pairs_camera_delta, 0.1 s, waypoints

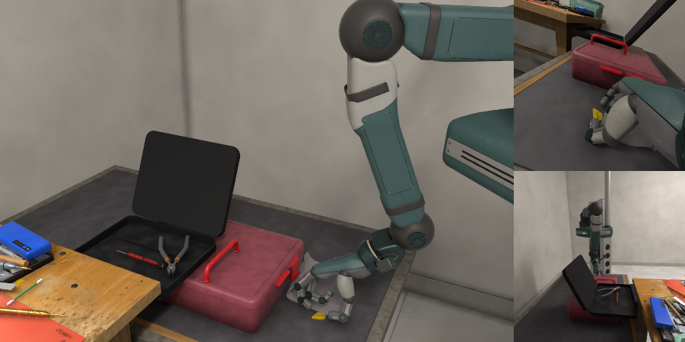R 116 272 895, -27 96 3, -84 -26 48, 19, tips 17 23 107, 17 71 108, 7 43 74. Camera 616, 1 -91 -41

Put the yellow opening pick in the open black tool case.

position x=+0 y=+4 z=+2 rotation rx=+0.4 ry=-0.4 rz=-0.2 grip=-1 thumb thumb_x=+0 thumb_y=+0 thumb_z=+0 index index_x=+0 index_y=+0 index_z=+0 middle middle_x=+0 middle_y=+0 middle_z=-1
